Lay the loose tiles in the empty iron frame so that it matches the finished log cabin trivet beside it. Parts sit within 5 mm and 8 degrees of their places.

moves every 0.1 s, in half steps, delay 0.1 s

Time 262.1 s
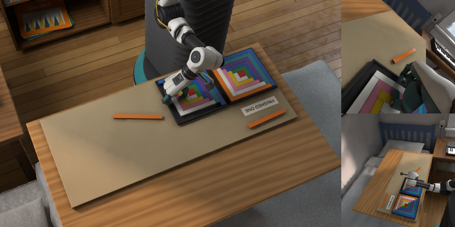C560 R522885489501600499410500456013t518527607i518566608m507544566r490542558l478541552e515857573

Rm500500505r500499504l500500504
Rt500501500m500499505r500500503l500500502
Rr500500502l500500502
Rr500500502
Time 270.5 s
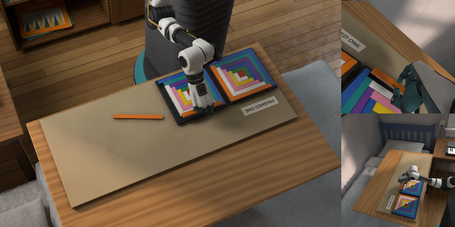C560 R549881478501600501546500411005t519532607i518559608m507545563r490542556l478541551e506855569

R501510502
R501504502
R501498504
R498496508
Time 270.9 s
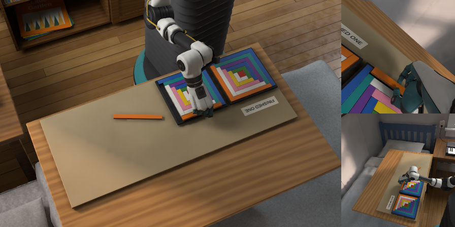C560 R549884478502600501547500412005t519532607i518559608m507545563r490542556l478541551e505855569

R496496507
hold
R501500504t499504497i501494496r500501500l500501499
R503502503
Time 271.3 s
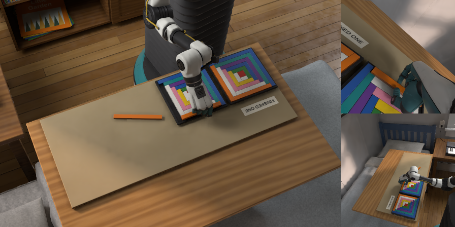C560 R548884479501600501547500412005t519532607i518559608m507545563r490542556l478541551e504856570

hold
R503498503t499503498i501496498
Rt500501499i501498499
Rt500499500i500501500
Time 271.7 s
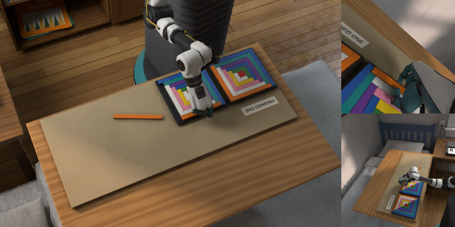C560 R549885479502600501547500412005t518532607i518559608m507545563r490543556l478542550e504856570

Rt500496500i499503500
Rt500494500i499506500
Rt499496500i499506500m500499505r500498503l500499501
Rm500498507r500497504l501498505
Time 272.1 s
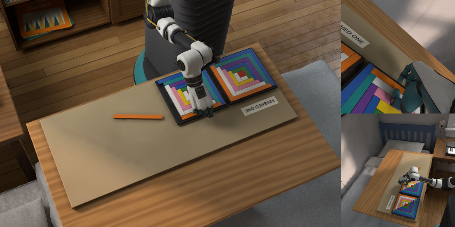C560 R549885479502600501547500412010t518529606i518563608m507545563r490543556l478542550e505856570

Rm500499507r500498506l500498504
Rm499500506l501499506
hold
Rr500500502l501499504
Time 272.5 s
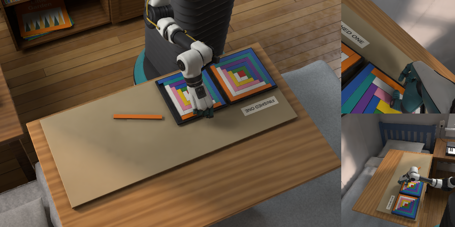C560 R549885479502600501547500412013t518527606i517567608m506543571r490540562l478540556e505856570

Rm500500501r500500502l500500502
Rr500500502l500500501
Rr500500502
R500492502
R495484503
R480474499500504500500
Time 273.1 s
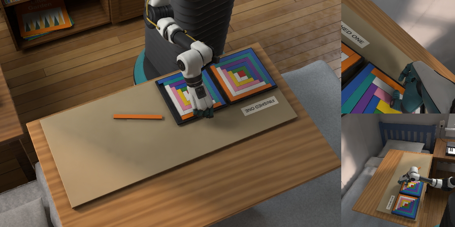C560 R549885479501600501547500412013t518527606i517567608m506543574r490540566l479539559e505856570

R455468497500510500500
R425468494500518500500
R393476490500524502500
R376484485500528502500
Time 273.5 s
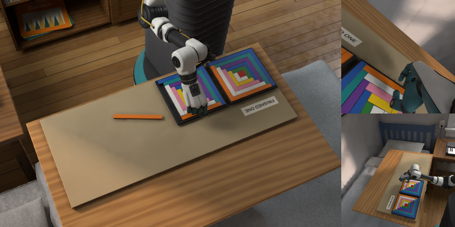C560 R541880478501600501542500409013t518527606i517567608m506543574r490540566l479539559e497854569

R368490485500530502500
R368498485498532501500
R368510485500532502500
R374518485500530502500
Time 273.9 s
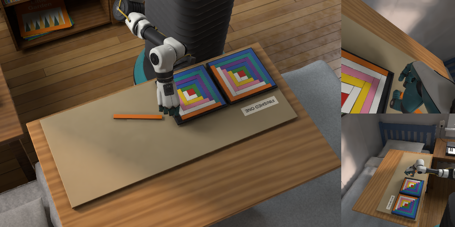C560 R516879475501600500524500403013t518527606i517567608m506543574r490540566l479539559e473846568

R386518486500526500500
R410516490500520500500
R436510494500514502500
R464506497500510502500
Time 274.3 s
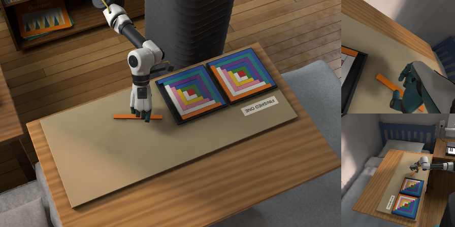C560 R494883472500600500506500400013t517527606i517567608m506543574r490540566l479539559e456834569

R485500500
hold
hold
hold
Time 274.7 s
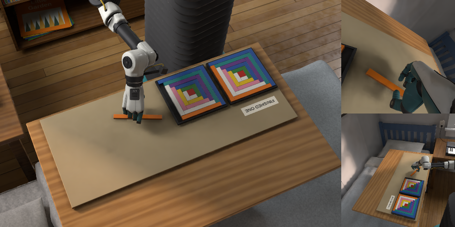C560 R489884472500600500502500400013t517527606i517567608m506543574r490540566l479539559e454832570

R500508500
R500520500500498500500
R502522500
R504516501
hold
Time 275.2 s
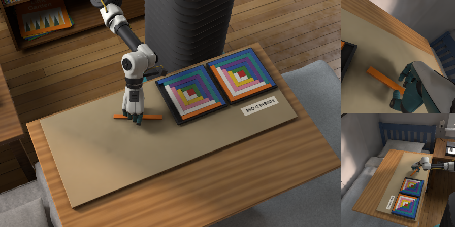C560 R489887471500600500502500400013t517527606i517567608m506543574r490540566l479539559e456835570

R501502502
hold
Rt500505500i501495500
hold
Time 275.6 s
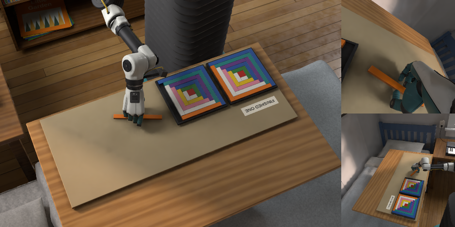C560 R489888471500600500503500400013t517527606i517567608m506543574r490540566l479539559e457836571

Ri500495500
Rt500502500i500495500
Ri500495500
Rt500497500i501495500
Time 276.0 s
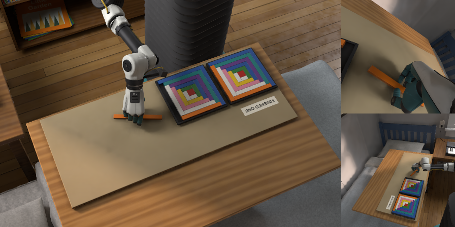C560 R489888471500600500503500400005t517532607i518560608m506543574r490540566l479539559e457836571

Rt500499499i500499499
Rt500503498i500498498m500500499r500501498l500500499
Ri500498498m500500497r500500497l501500497
Rt501504499i501496498r500500497
